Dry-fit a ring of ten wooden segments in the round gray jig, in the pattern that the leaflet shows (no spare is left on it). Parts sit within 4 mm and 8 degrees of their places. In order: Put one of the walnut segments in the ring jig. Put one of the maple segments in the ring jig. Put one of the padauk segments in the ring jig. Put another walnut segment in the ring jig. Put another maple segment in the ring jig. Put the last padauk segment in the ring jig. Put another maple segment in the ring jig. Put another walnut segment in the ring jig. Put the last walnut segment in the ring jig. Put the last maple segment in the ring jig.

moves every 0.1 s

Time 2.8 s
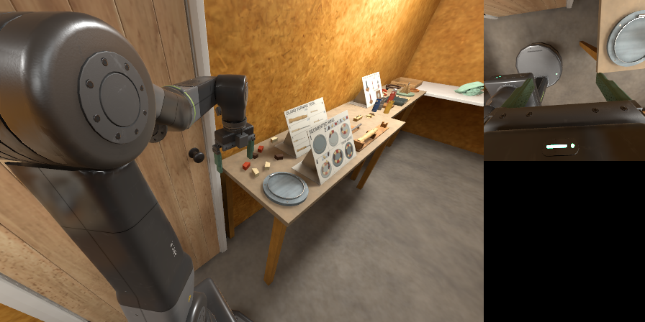C537 R495589366500600500580500560110e465507281

R499500499
B499498500
B496492500
B493485500
B489477501
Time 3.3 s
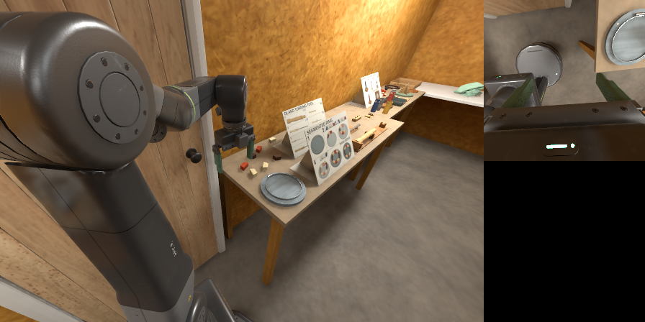C537 R495589366500600500580500559110e464507281

B485469501
B482462501
B479457501
B477451501
B475446501
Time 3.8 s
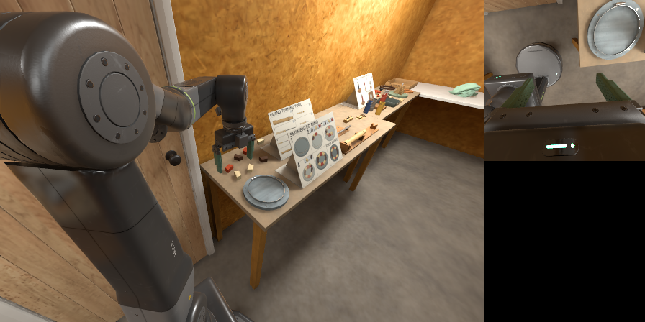C537 R495589366500600500580500559110e462507281

B473442502
B471440502
B470437502
B469436502
B469436502
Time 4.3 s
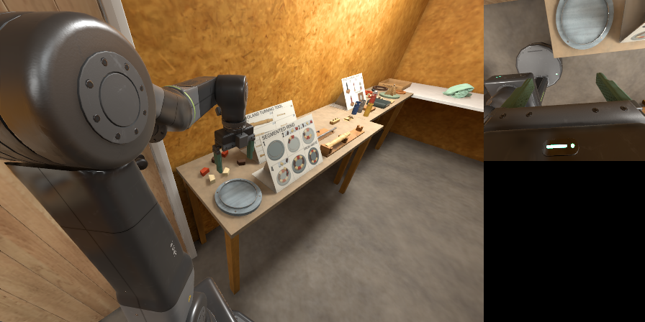C537 R495589366500600500580500559110e461507281

B469436501
B470438501
R500499500 B472441502
B474444502
B475448501
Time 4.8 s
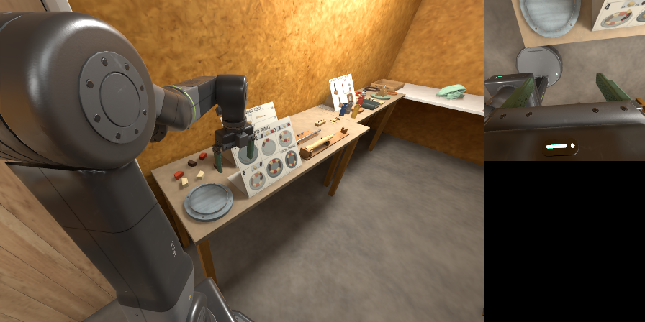C537 R495589366500600500580500559110e461507281

B478454501
B481460501
B484466501
B487473501
B490480500
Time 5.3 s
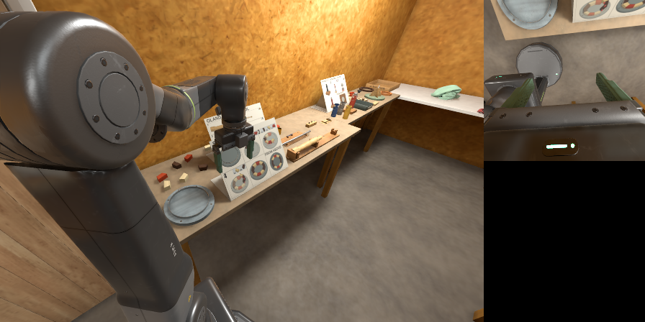C537 R494589366500600500580500560110e464507281

B494488500
B498495500
B502495500
B504488500
B507478501
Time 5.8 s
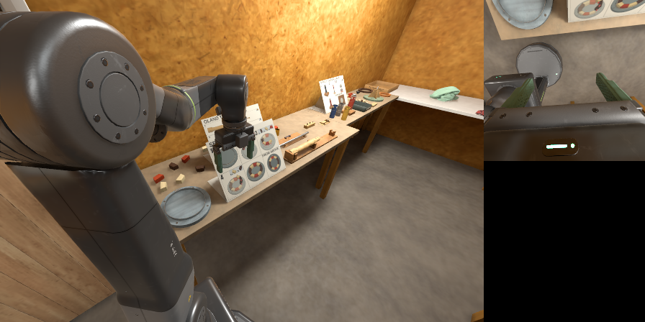C537 R495589366500600500580500559110e464507281

B509470501
B512462501
B514455500
B516449500
B517444501
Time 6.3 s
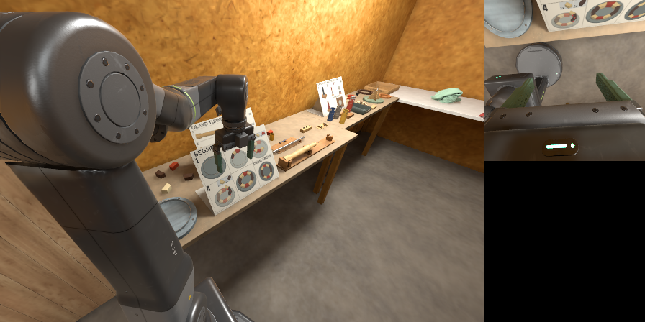C537 R495589366500600500580500559110e465507282

B518440501
B520436501
B521434501
B521433501
B521433501
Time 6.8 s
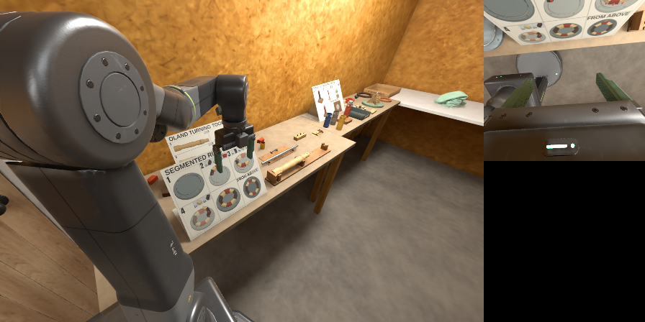C537 R495589366500600500580500559110e462507278

B520433501
B520436501
B519439501
B517444501
B515449501
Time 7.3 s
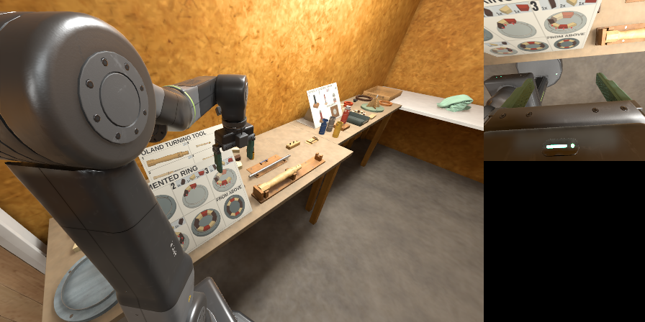C537 R495589366500600500580500559110e463507279

B514455501
B512462501
B509470500
B507479500
B504487500
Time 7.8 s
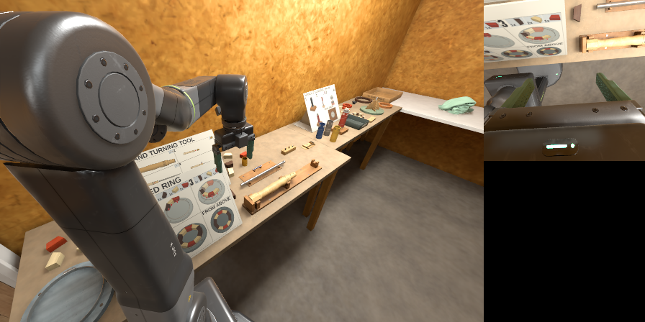C537 R494589366500600500580500559110e464507281

hold
hold
hold
hold
R499499500500501500487
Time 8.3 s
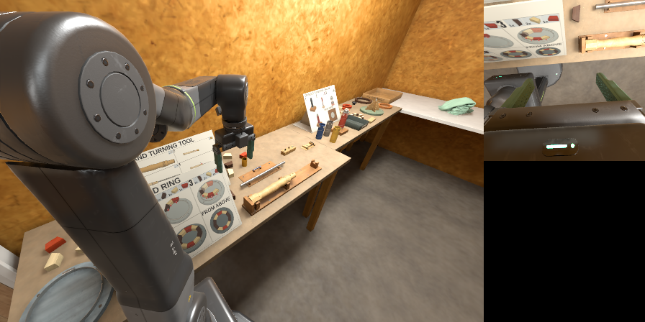C537 R495589366500600500580500559110e465507282

R492491499500504500500
R482484498500509500474
R467484498500514500500
R456488498500517500483
R450492497500519500500
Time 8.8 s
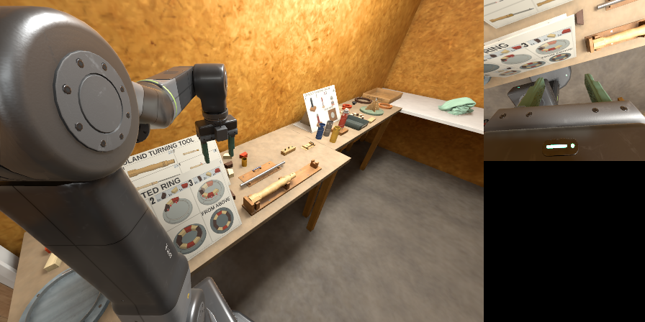C537 R482583366500600500590500543070e463507277

R448497497500519500487
R448499497500519501500
R448500497500519501487
R448500497500519501500
R448500498500519501500
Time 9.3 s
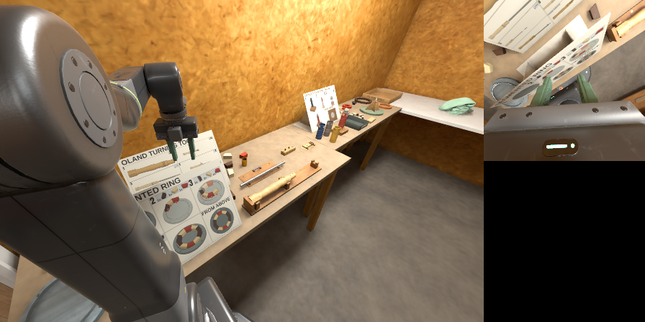C537 R455582365500600500600500509044e462507274

R448500498500520501500
R448501498500520500500
R448502497500519500500
R448505497500519501500
R450509498500519501500
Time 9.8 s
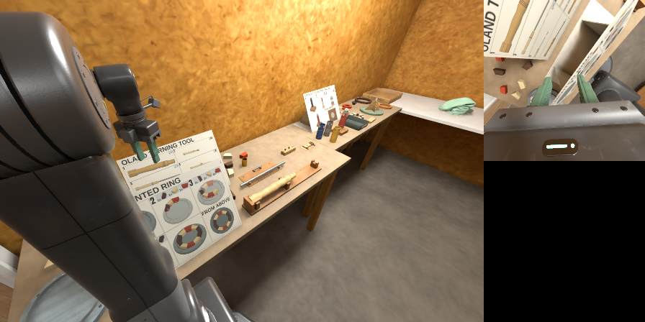C537 R424584364501600500595499469044e458507279

R451515498500519501500
R452520498500519501500
R454524498500519501500
R458528498500520501500
R460532498500520501500
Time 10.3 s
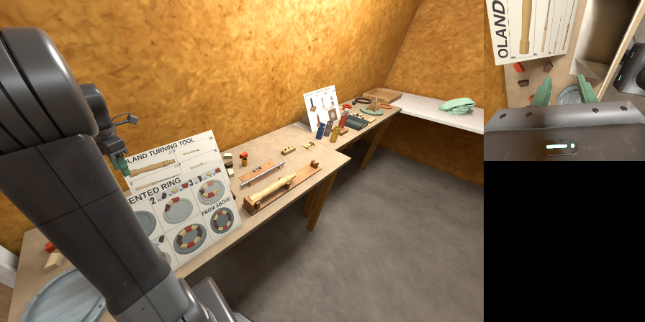C537 R400596364500600500578499437044e448509288

R464536498500519501500
R467539498500519501500
R470542499501519500500
R473544499501519500500
R478545498500519501500
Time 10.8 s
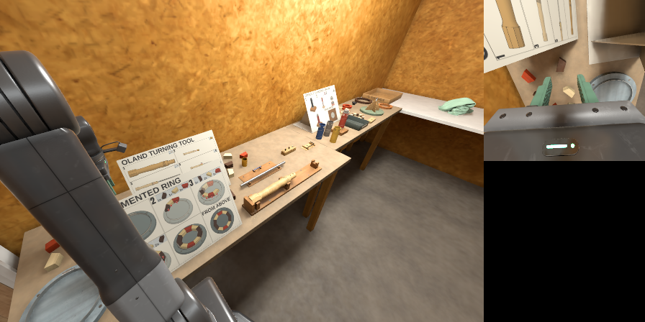C537 R383618363501600500551500414044e433514297

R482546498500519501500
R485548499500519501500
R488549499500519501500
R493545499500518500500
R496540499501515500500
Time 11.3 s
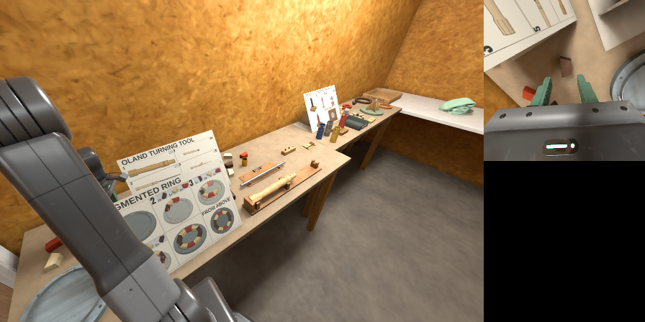C537 R377643363501600499519499402044e419523307

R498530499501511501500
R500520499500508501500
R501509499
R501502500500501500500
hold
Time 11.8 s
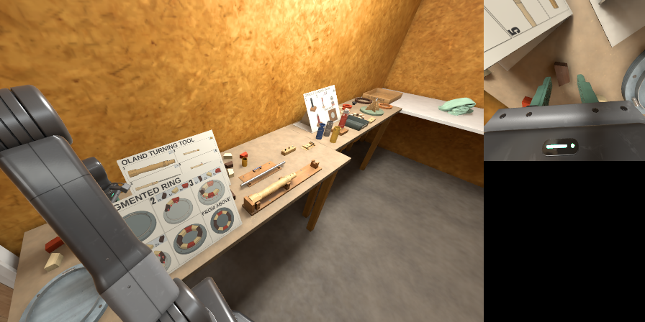C537 R376651363500600500509500400044e415527310

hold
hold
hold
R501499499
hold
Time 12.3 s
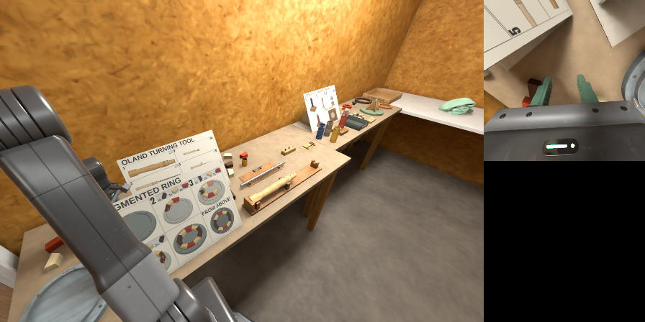C537 R376651363500600500509500400044e415527310

hold
hold
R504499496500503500500
R508500493501507500500
R510503491501509500500
R509506492500510500500
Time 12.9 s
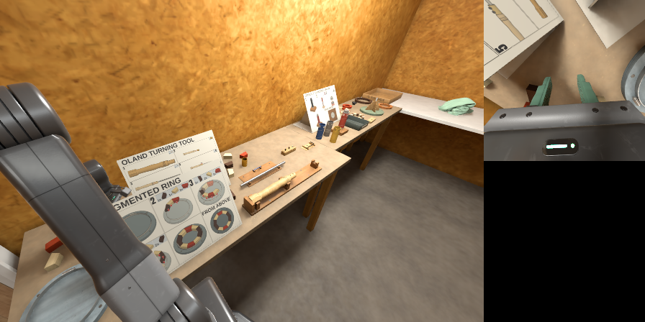C537 R379652360500600500499500400044e416525309

R506507495500508500500
R503506498500506500500
hold
R501501499
hold
hold
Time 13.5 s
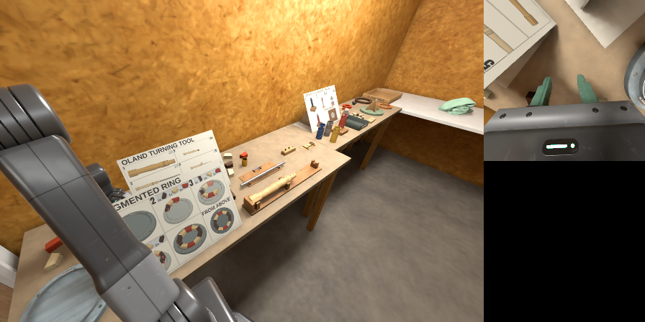C537 R380655359500600500492500400044e415526310

R500492500500495500500
R498485501500491501500
R494480505500486501500
R490479509500482500500
R486480513500481500500
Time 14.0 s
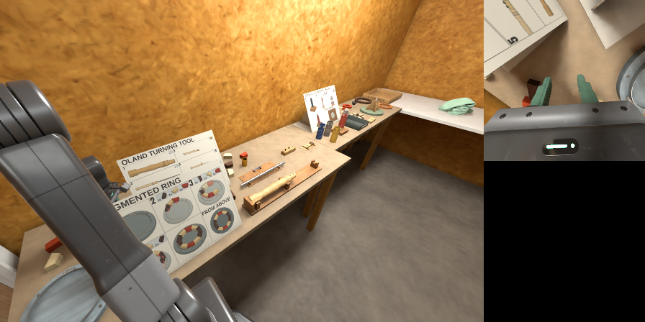C537 R378648361500600500508500400044e417524308

R484483515500481500500
R482487517500481500500
R480491518500481500500
R479495519500481500500
R479498519500481500500
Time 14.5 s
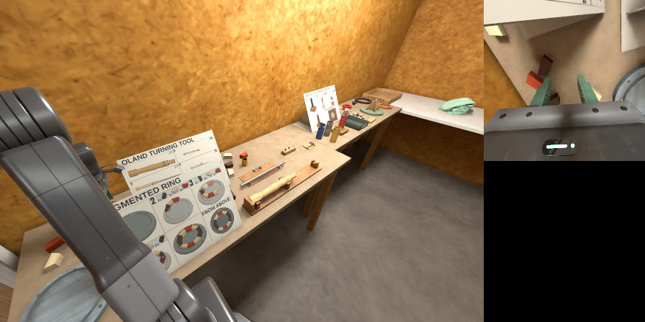C537 R367641371500600500546500411044e413528312

R480500518500481500500
R480502518500481500500
R480505518501481501500
R480508518501481501500
R482512517500481500500
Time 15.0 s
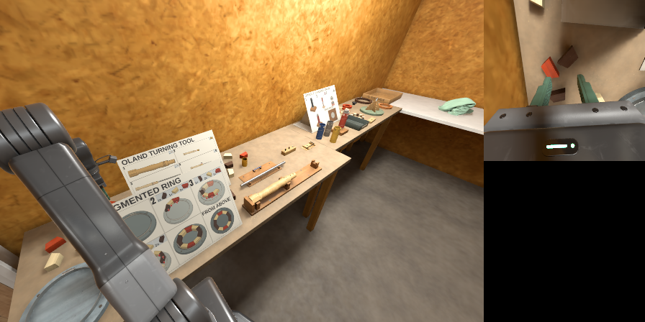C537 R356643381500600500574500433044e406537319

R484515515500481500500
R488518512500483501500
R492518508500485501500
R496515504500488500500
R498510501501492500500
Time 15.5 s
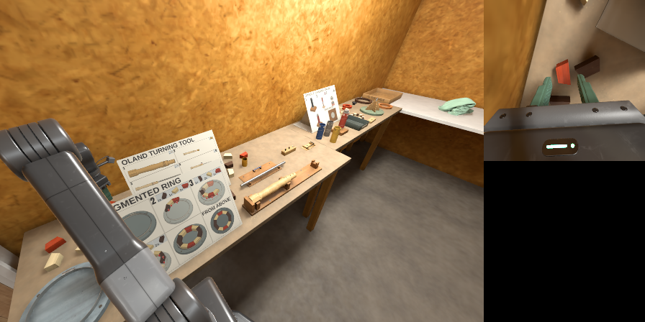C537 R350653387500600499591499458044e399547324

R499504500501496501500
R501501500
R502500500500500500500
hold
R501499499500501500500
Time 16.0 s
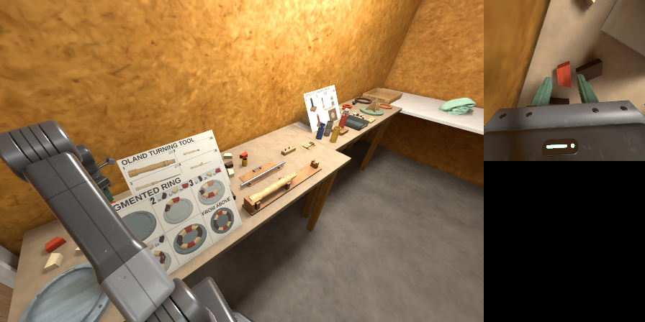C537 R350654388500600500592500461044e399547325

R502499498500504500500
R504499498500509500500
R506499497500514500500
R507499497500517500500
R508499497500518500500
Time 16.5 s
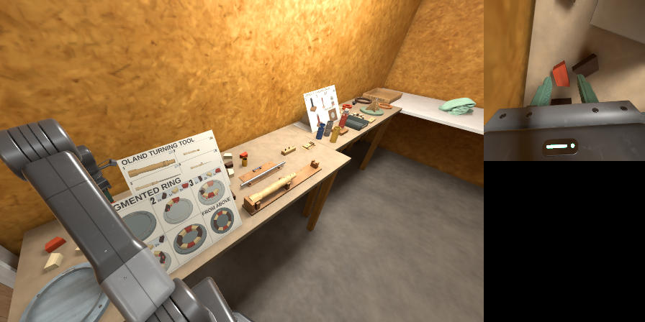C537 R352654386500600500583500445044e400546324

R508499497500518500500
R508499496500518500500
R508499496500519500500
R508499496500519500500
R507499496500518500500
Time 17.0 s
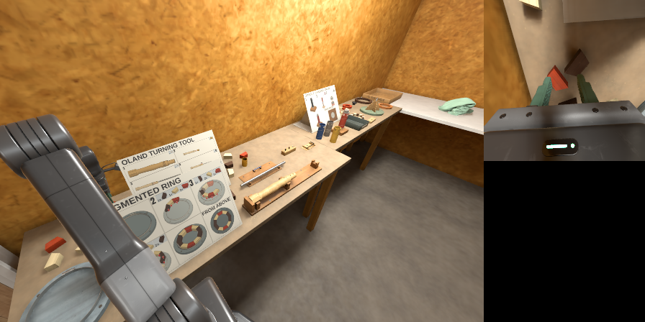C537 R356654385500600500559500419044e402543323

R507499496500518500500
R508500496500518500500
R508499497500518500500
R508499497500518500500
R507499496500519500500
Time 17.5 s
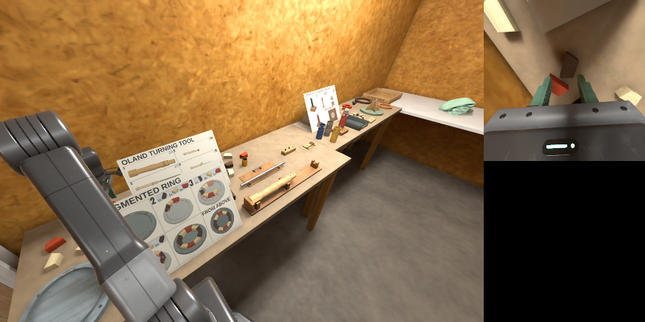C537 R359654383500600500529500404044e404541322

R507500496500518500500
R507500497500517500500
R507500497500515500500
R505501497500511500500
R504501498501507500500
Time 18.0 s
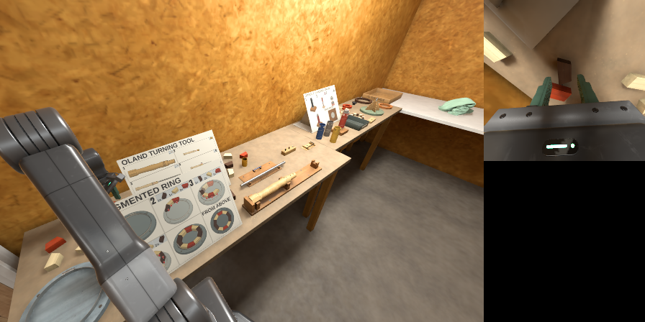C537 R362654381500600499500499400044e405539322

R502500499501504500500
hold
hold
R500515500
R500528500
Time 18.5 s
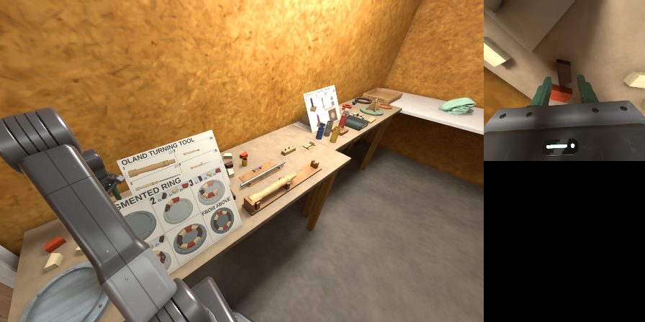C537 R362657382500600500496500400044e404540322

R500526499
R501513499
hold
hold
R500499500500501501460
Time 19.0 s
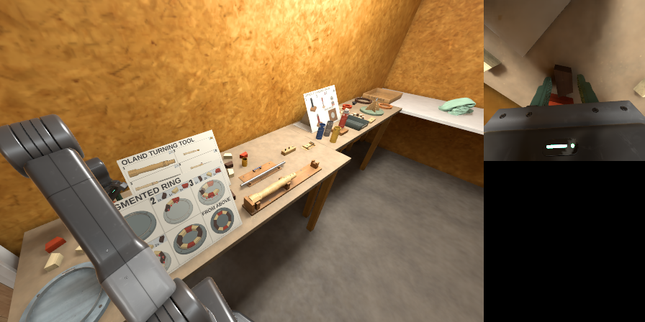C537 R362664381500600500496500400044e402544324

R500499500500501500460
R501499500500500500460
R501499499500500500468
hold
hold
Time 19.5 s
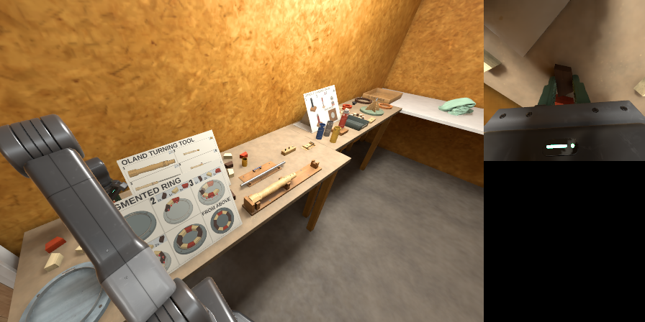C537 R362664381500600500496500400027e402544324

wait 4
R501487500500499500500
R501474499500497500500
R500466495500491500500
R500465490500485500500
R499467484500481500500
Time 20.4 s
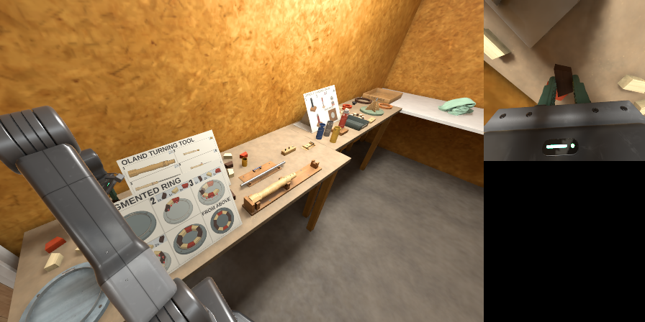C537 R362652379500600500508500400027e406537320

R499470478500480500500
R499476472499480500500
R498482468499481500500
R497490465500481500500
R497495463500480500500
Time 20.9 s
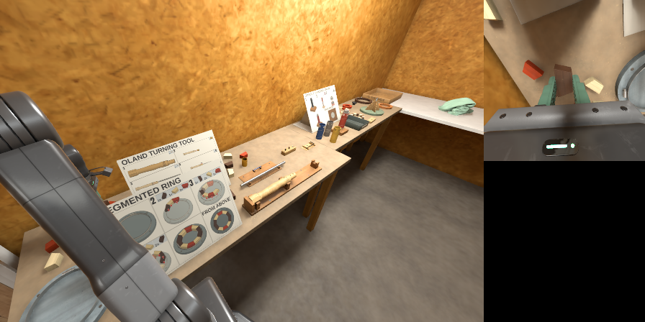C537 R360641364500600500544500410027e411528308

R498498462500480500500
R498499462500481500500
R498499463499481500500
R498499463499481500500
R498499463500481500500
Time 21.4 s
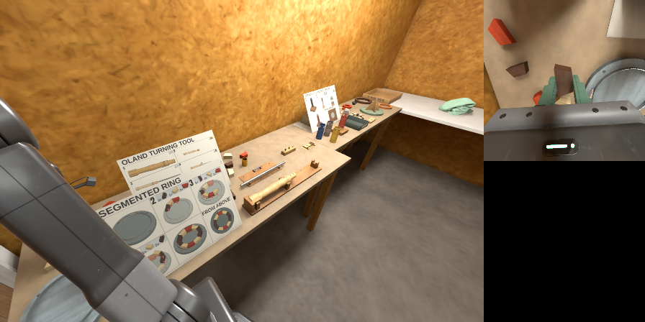C537 R358640345500600500573500432027e413523297

R498499462500481500500
R498499462499480500500
R498499463499480500500
R498500463500481500500
R498499462500481501500
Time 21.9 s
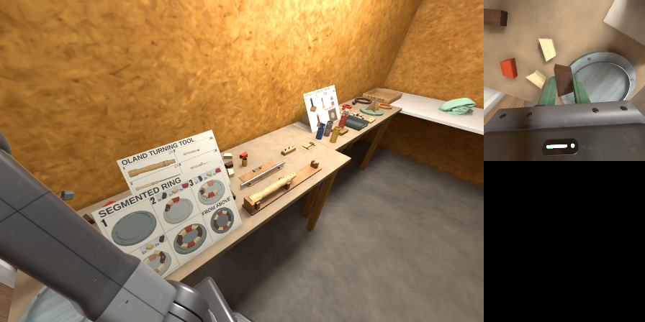C537 R356640325500600500593500463027e414520287

R498499462500480501500
R498499463499480500500
R498500463499481500500
R498502463500481500500
R498505464500481500500
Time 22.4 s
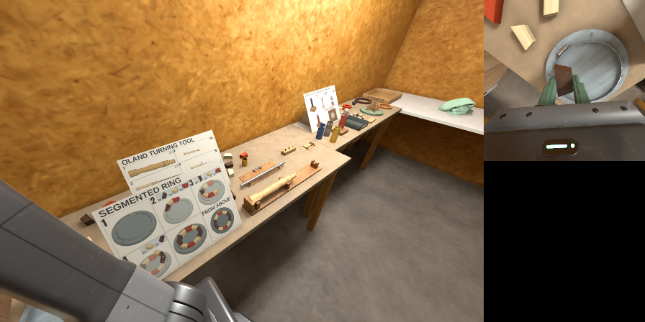C537 R354641304500600500600500499027e416518278

R498509465499481500500
R498514470499482500500
R499517477500484500500
R500515486500488500500
R501512493500492500500
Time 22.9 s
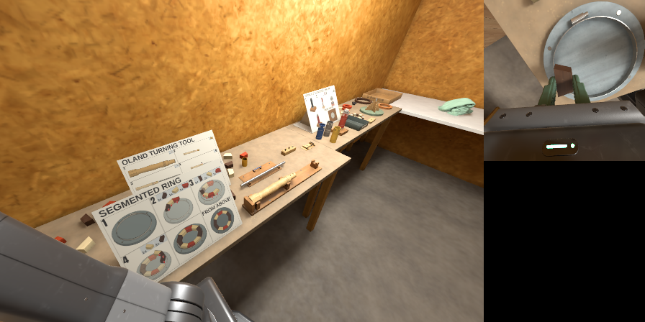C537 R353647291500600500596500528027e411520272

R501507498
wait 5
R501499501
hold
hold
hold
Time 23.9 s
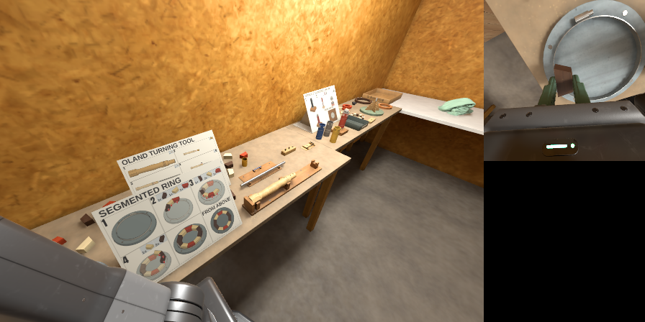C537 R353650290500600500595500532027e410521272

R500505502
R499512503
R499518503
R500519501
R501515500
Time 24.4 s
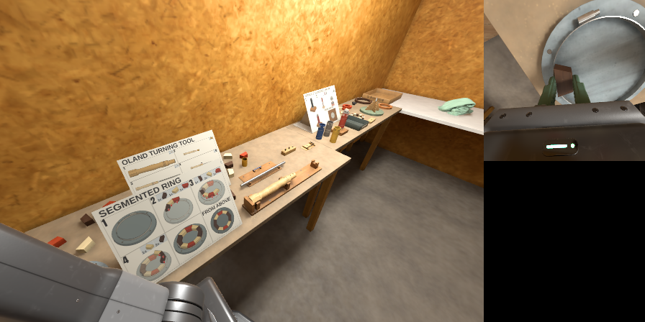C537 R352657291501600500595499532027e404524273

R500508500
R500504500
hold
R501501499
hold
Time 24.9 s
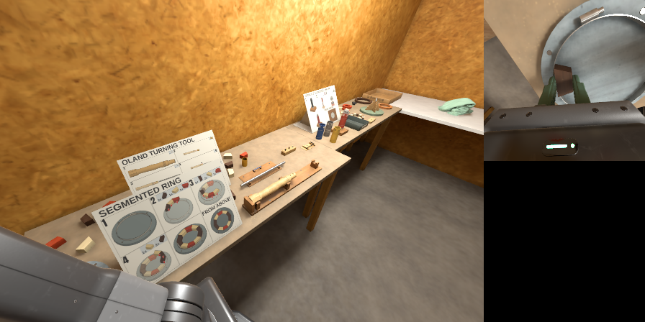C537 R352660291500600500595500532027e402526273

R501500500
hold
hold
R501500500499500500517
hold
hold
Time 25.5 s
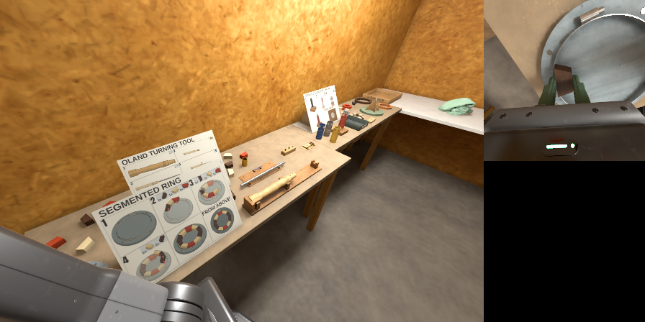C537 R352660291500600500595500532029e402526273

hold
hold
hold
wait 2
R501488501
R500476502501500501500
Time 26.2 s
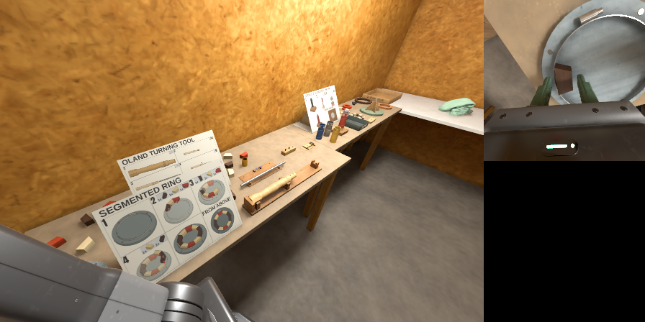C537 R352657291500600500595500532044e403525273

R497465508501501501500
R493462515500503500500
R488467526500504500500
R484476535500504500500
R481487541500503500500
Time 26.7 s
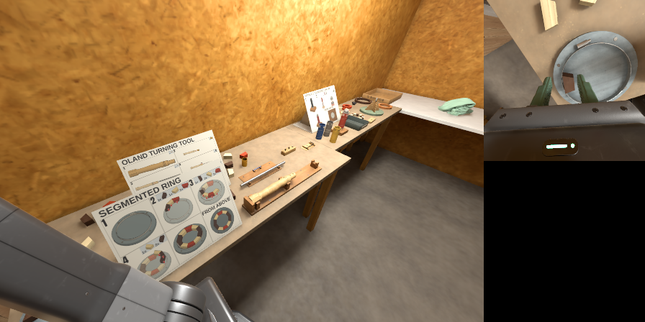C537 R345641304499600500596500527044e411520277

R480496542500503500500
R480506541500504500500
R481514539500504500500
R485522533500503500500
R489526524501503500500
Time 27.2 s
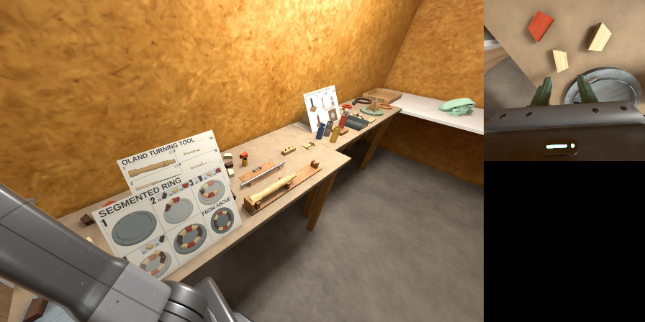C537 R336648324500600499598500521044e400529288

R494523514
R498517505500502501500
R501508501500501501500
hold
R501499500
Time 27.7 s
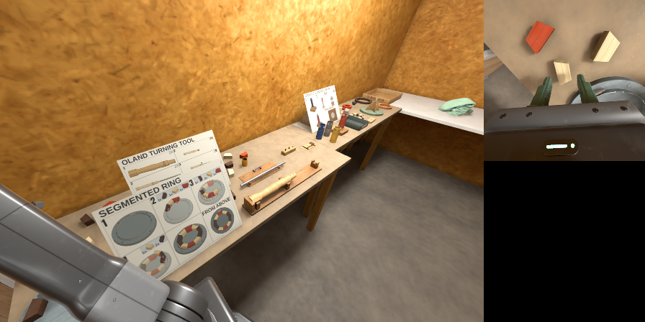C537 R335654326500600500598500519044e395534291

hold
R501500500500499500500
R501506500500495500500
R500514500500491500500
R500519500500493500500
R500519500
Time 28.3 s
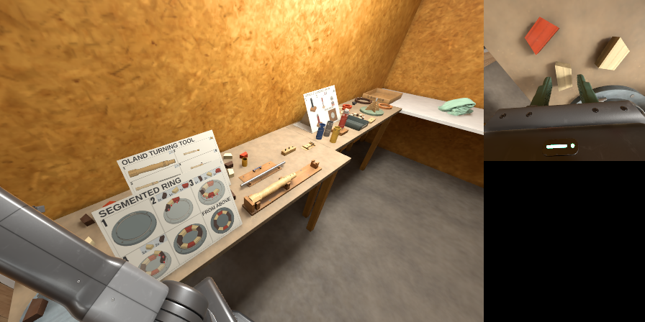C537 R334661326500600500596500528044e392537292

R501515500
R502509500
R502504500
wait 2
R501499500500500500460
R501499500500500500460
